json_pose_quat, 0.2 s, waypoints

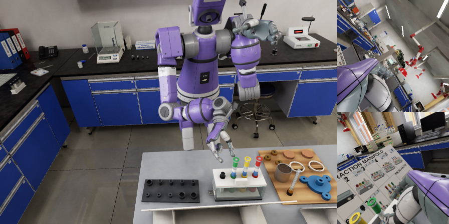R 540 -84 1030, 79 22 -57, 26 -97 -1, 24, tips 15 20 124, 15 74 126, 7 43 73, -10 40 65. L 456 4 1468, 67 -73 7, -73 -68 -4, 96, tips 15 12 123, 21 -106 124, 4 -106 125, -13 -107 122. Base. Camera 1079 -380 1670, -81 13 -58, 20 98 -7
{"right": {"position": [0.540, -0.084, 1.030], "rotation": [0.063, -0.880, -0.116, -0.457], "gripper": 0.024, "thumb": [0.015, 0.020, 0.124], "index": [0.015, 0.074, 0.126], "middle": [0.007, 0.043, 0.073], "ring": [-0.010, 0.040, 0.065]}, "left": {"position": [0.456, 0.004, 1.468], "rotation": [0.282, 0.618, -0.286, 0.676], "gripper": 0.096, "thumb": [0.015, 0.012, 0.123], "index": [0.021, -0.106, 0.124], "middle": [0.004, -0.106, 0.125], "ring": [-0.013, -0.107, 0.122]}, "base": [0.000, 0.000, 0.000]}

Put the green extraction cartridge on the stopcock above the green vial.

{"right": {"position": [0.501, -0.123, 1.078], "rotation": [0.063, -0.879, -0.113, -0.460], "gripper": 0.057, "thumb": [0.015, -0.002, 0.124], "index": [0.015, 0.096, 0.126], "middle": [0.007, 0.043, 0.074], "ring": [-0.010, 0.040, 0.066]}, "left": {"rotation": [0.280, 0.619, -0.285, 0.676]}}
